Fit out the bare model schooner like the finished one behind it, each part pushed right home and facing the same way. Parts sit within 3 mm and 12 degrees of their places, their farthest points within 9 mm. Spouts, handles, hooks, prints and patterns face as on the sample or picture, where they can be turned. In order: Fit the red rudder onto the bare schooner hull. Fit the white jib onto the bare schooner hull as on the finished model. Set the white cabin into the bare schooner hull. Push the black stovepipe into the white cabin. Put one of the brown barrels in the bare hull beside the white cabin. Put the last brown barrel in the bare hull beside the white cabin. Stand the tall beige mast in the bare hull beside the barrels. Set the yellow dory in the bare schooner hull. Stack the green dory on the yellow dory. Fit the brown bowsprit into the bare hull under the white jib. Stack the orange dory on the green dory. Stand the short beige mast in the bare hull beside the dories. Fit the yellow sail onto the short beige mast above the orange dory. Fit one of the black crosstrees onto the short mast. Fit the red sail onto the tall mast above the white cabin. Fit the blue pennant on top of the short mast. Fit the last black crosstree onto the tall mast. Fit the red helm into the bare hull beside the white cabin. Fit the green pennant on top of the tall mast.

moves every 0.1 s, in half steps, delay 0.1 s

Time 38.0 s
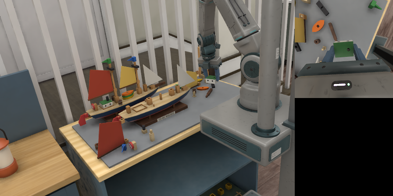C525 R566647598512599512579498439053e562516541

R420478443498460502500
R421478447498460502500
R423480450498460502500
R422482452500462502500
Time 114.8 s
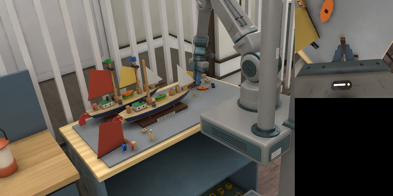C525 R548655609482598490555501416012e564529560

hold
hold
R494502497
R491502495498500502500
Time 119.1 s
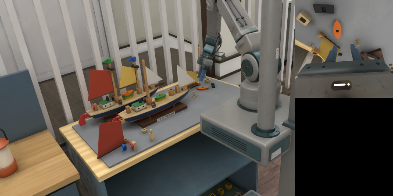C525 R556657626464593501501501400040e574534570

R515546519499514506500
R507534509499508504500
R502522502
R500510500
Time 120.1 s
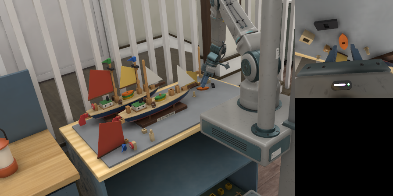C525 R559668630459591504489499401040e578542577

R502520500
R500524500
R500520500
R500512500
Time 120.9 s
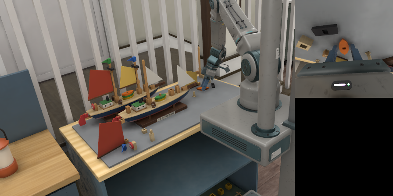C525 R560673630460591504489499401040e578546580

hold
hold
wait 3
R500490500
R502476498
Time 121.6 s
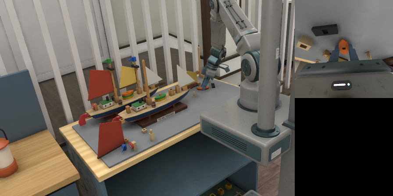C525 R560673630460591504489499401028e578546580

R512454498
R521438497500498500500
R516420498500496500500
R498410500500492500500
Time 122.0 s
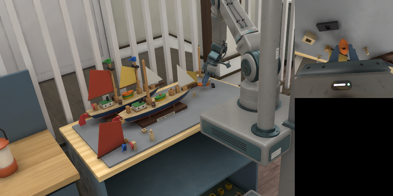C525 R562665630460591504489500401028e579540576

R466408499500490498500
R440414497500488498500
R421424490498484498500
R412434482498482498500
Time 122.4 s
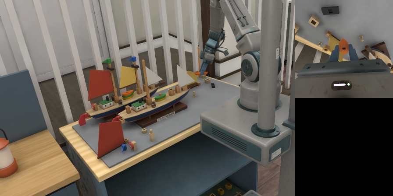C525 R557647630460592502496500400028e575531567

R405442471500478498500
R403450463500476498500
R404456453500474500500
R407464447500472500500
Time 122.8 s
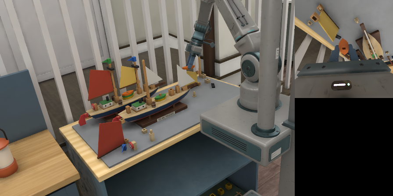C525 R538635625462593496510500401028e568526559

R410470438500472500500
R414476430500472500500
R417484421498472502500
R424492416498474502500
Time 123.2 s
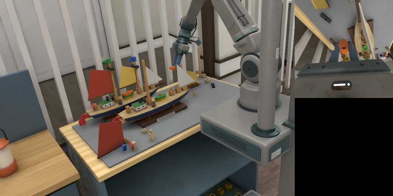C525 R520629613464593489529500404028e562522551

R431500410498476502500
R436508405500478502500
R444520404500482502500
R453532408500486502500
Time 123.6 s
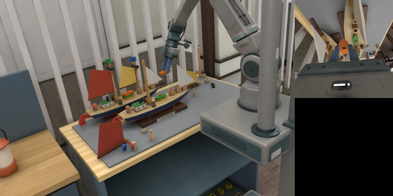C525 R505628595466592482545499411028e559520544

R467544422498488502500
R477552440498490502500
R488554462
R493548479500496500500
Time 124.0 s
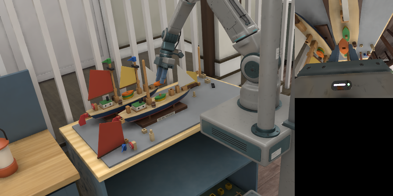C525 R498636579466592478553499415028e555520542

R499534492
R500522498
R502510500
hold
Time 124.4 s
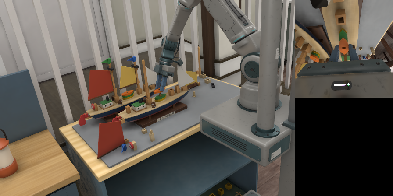C525 R497644576467592477554499416028e553523545

hold
hold
R500506502502494502500
R500512502502490502500
R500518500500492500500
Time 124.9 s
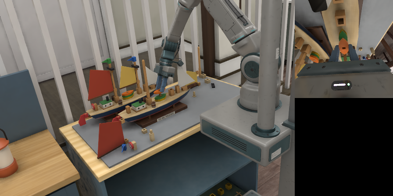C525 R497645576467592477556500417028e552523545

R500518500
R500516500500504500500
R500518500500510500500
hold
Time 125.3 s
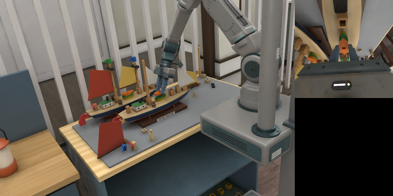C525 R497647576467591476558500418028e552525547

R500518500500504498500
hold
hold
R500506500
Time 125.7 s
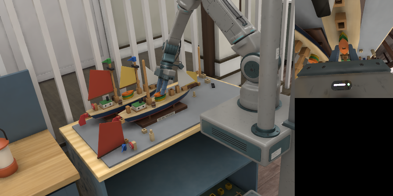C525 R497648576466591477555500416028e552525547

R500510500
R500518500
R500522500
hold
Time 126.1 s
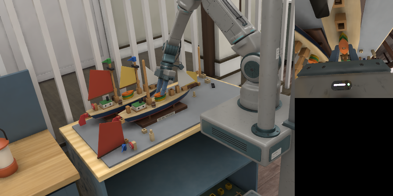C525 R497649576466591477555500416028e551526548

R500514500
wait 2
R500508500
R500502500500500498510
R500500500500500498509
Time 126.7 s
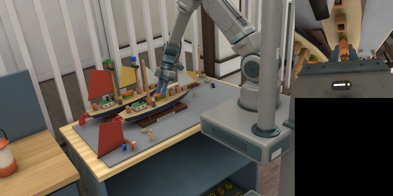C525 R497650576466591477555500416028e551526549

hold
hold
hold
hold
R500490500
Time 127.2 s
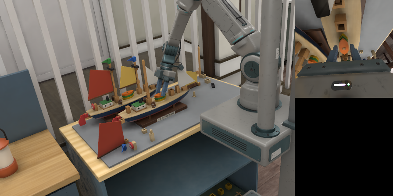C525 R497650576466591478555500416037e551526548

R500476500
R503452505502496500500
R508432511506492501500
R520416529508486501500
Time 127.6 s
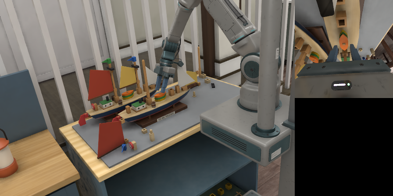C525 R497643577466592478556501417037e553524546

R531414547510482502500
R544420567514478502500
R549430576516474502486
R552438581516470502500
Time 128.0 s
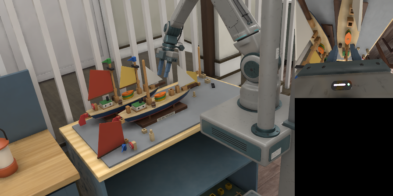C525 R504627587468593481567508426037e560517540

R552448581518468501500
R551456579520466501500
R547464574520466501500
R546470570518466499500
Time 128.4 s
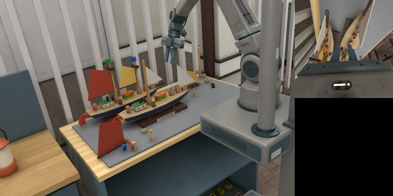C525 R515616603470595486581517444023e565516542

R544474567518466499500
R541476563518464499500
R541478561518464499500
R539480563518464499500
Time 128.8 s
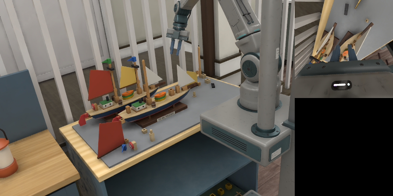C525 R523611616474596492592522468023e569517546

R539482563519466497500
R539484561519466497500
R539484561517466496500
R541486563517464496500
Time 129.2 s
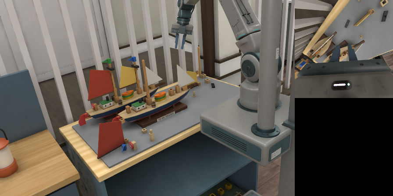C525 R531607629477597498597523495023e571519551

R543488565517464495500
R544490567517464495500
R546490570515464494500
R549492576515464494500
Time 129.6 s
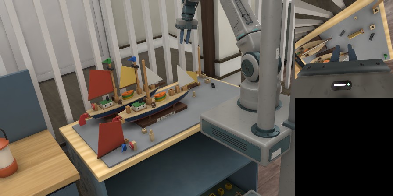C525 R540605642480598503596519522023e574523557

R552496581515466492500
R555500587515466492500
R559506592515466492500
R562518595513470494500
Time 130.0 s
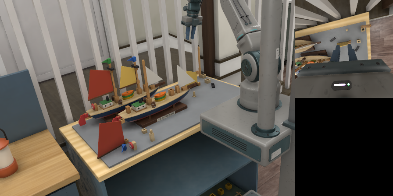C525 R551604659483598508588511546023e577530567

R561528590511474494500
R549542576509478493500
R535550560509482495500
R523552536507488497500
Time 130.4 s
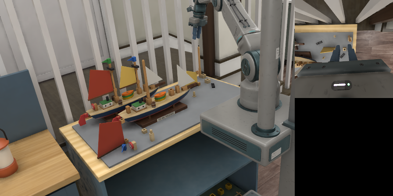C525 R562611675486598512578503562023e581545580

R513548520504492499500
R505536507502496498500
R502524502
hold
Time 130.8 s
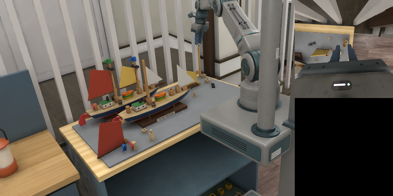C525 R564620679486598514575501566023e583552584

hold
R500500500
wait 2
R500504500502492500500
R500510500502486500500
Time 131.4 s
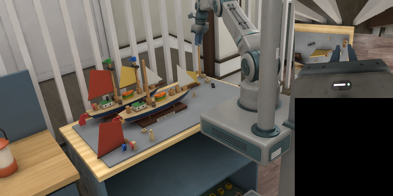C525 R564620679487598514575501566023e583552584

R500520500500488500500
R500530500
R498536500
R498536500
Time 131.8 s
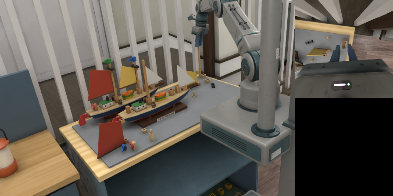C525 R564624679486598514570501571023e583553585

R500534500
R500534500
R500534500
R500532500
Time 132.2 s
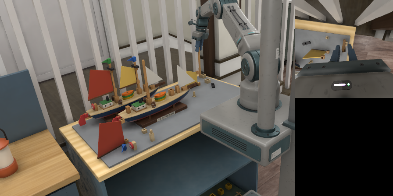C525 R564631679486598513570501571023e583555586

R500526500
R500514500
hold
hold
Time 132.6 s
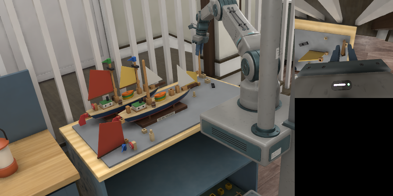C525 R564636680486598514570501571023e583557587

R500500500500500500478
hold
hold
hold
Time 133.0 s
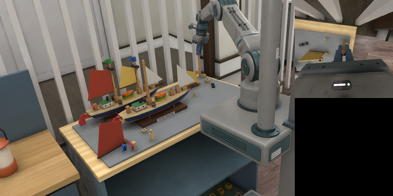C525 R564636680486598514570501571008e583557587

hold
hold
R500490498
R498476498
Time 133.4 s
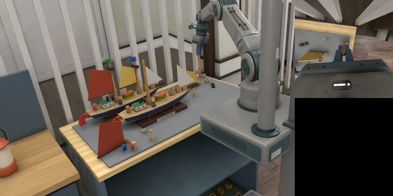C525 R564636680486598514570500571008e583557587

R486456496
R469440491
R446432480500502500500
R432430465500504500500
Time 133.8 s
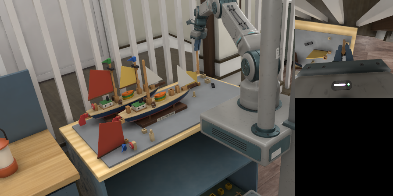C525 R560627678486598514571501571008e582554585

R423436450500504500500
R422442440500504500500
R426448430500506500500
R431454423500506500500
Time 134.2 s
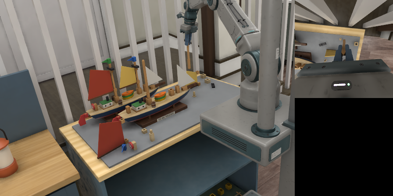C525 R545615668486598514573500569008e575542577

R436458417500506500500
R441462412498508500500
R443466408498508500500
R448470405500508498500e477446424
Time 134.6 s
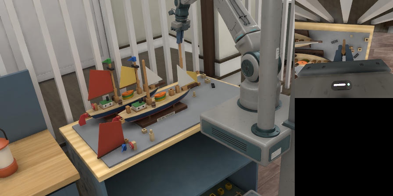C525 R532606651487598515576500565008e570529564

R451474399500508498500
R455476396498508500500
R459478397498508500500
R465482396500506500500
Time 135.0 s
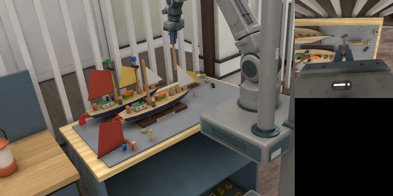C525 R522601631488598516580500560008e567519548

R466486392500506500500
R468490390
R472494393498504500500
R476500395498504500500
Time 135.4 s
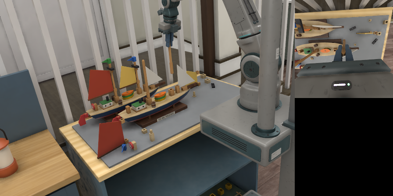C525 R516598609489598517582500558008e569511533

R482506404500504500500
R487514415
R491522438500502500500
R494528459498502500500
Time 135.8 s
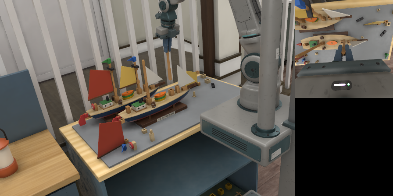C525 R512600591489598517583499556008e573506522

R497526479
R499520492
hold
R500504500
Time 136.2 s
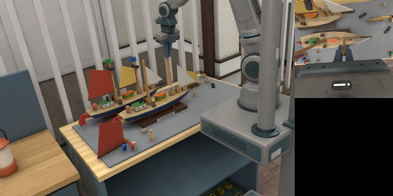C525 R512605587489598517584500555008e573506521

hold
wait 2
R500508500500494500500
R500518498498490500500
R500524498498492500500
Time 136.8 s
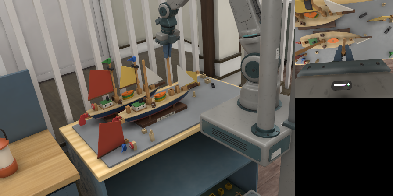C525 R512605587489598517583500556008e572506521

R500522500500496500500
R500520502
R500518500500502500500
R502514500500506500500
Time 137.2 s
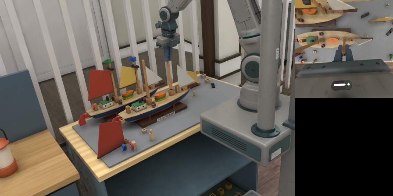C525 R512610586489598516581500559008e571507523

R502510500500510500500
R500508500
hold
hold
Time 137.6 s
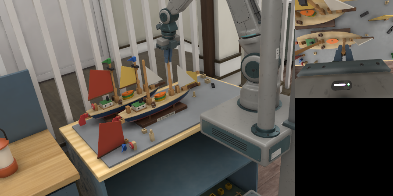C525 R512611587489598516583500555008e570507523

R500516500500502500500
R500528500
R500538500
R500540500
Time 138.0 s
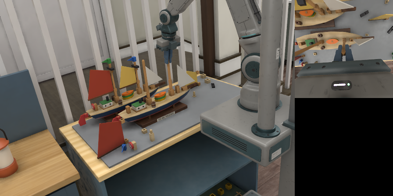C525 R512613587489598517584500555008e569508524

R500536500
R500530500
R500522500
hold
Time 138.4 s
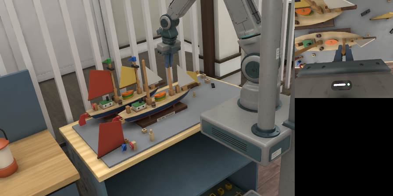C525 R512618586489598517584500555008e567509525

hold
R500506500
R500502500498500498510
R500500500498500498509
hold
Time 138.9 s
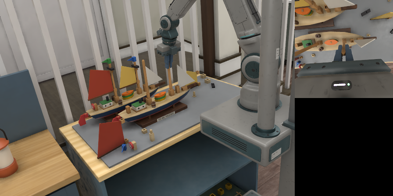C525 R512619586490598516584500555018e567509526

hold
hold
hold
R500490500
R500476500
